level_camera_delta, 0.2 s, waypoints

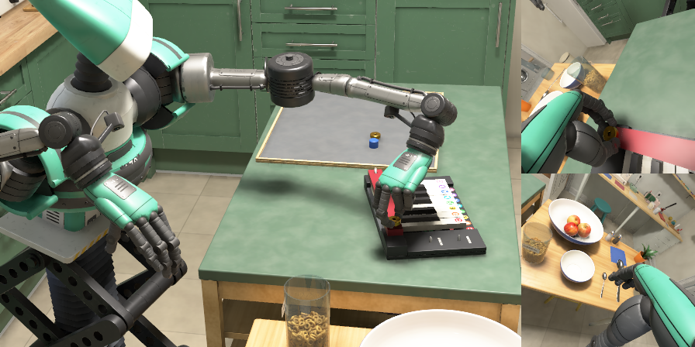R -208 696 1098, 1 100 0, 89 -1 -45, 96, tips 15 -12 123, 21 106 124, 4 106 125, -13 107 122, -28 104 102. L 219 849 1442, 0 100 0, 76 0 66, 16, tips 16 -32 123, 24 -62 125, 5 -64 125, -10 -43 56, -22 -42 50. Base. Camera 915, -2 46 89, 100 4 0

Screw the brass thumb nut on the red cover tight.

R501501500500501501500t500500500 L501499499500502500498t501500500i500499500m500500500r500500500l500500500 B500500500
